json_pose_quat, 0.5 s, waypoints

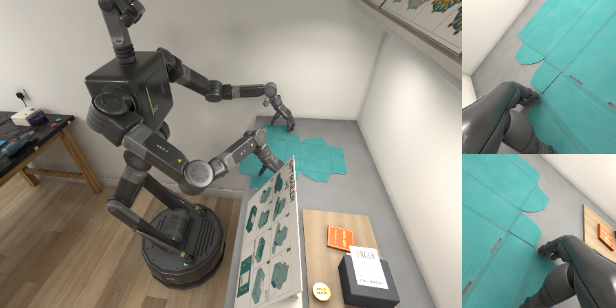R 528 -27 841, -12 2 -99, 98 -16 -13, 93, tips 15 -7 124, 21 100 126, 4 102 125, -12 102 122, -28 101 104. L 569 373 841, -12 5 -99, -94 33 13, 93, tips 15 7 124, 21 -99 126, 4 -103 125, -12 -102 122, -28 -101 104. Base. Camera 491 -794 1606, -14 76 -64, 99 15 -4
{"right": {"position": [0.528, -0.027, 0.841], "rotation": [0.047, -0.760, -0.647, 0.042], "gripper": 0.093, "thumb": [0.015, -0.007, 0.124], "index": [0.021, 0.100, 0.126], "middle": [0.004, 0.102, 0.125], "ring": [-0.012, 0.102, 0.122], "little": [-0.028, 0.101, 0.104]}, "left": {"position": [0.569, 0.373, 0.841], "rotation": [0.034, 0.578, -0.814, -0.054], "gripper": 0.093, "thumb": [0.015, 0.007, 0.124], "index": [0.021, -0.099, 0.126], "middle": [0.004, -0.103, 0.125], "ring": [-0.012, -0.102, 0.122], "little": [-0.028, -0.101, 0.104]}, "base": [0.000, 0.000, 0.000]}

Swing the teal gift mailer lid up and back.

{"right": {"position": [0.482, -0.069, 0.841], "rotation": [0.052, -0.744, -0.665, 0.047], "gripper": 0.091, "thumb": [0.015, -0.007, 0.125], "index": [0.021, 0.101, 0.126], "middle": [0.004, 0.101, 0.125], "little": [-0.028, 0.102, 0.104]}, "left": {"position": [0.503, 0.333, 0.839], "rotation": [0.041, 0.596, -0.800, -0.054], "thumb": [0.015, 0.008, 0.124], "index": [0.021, -0.103, 0.123], "middle": [0.004, -0.101, 0.125], "ring": [-0.013, -0.102, 0.122]}}
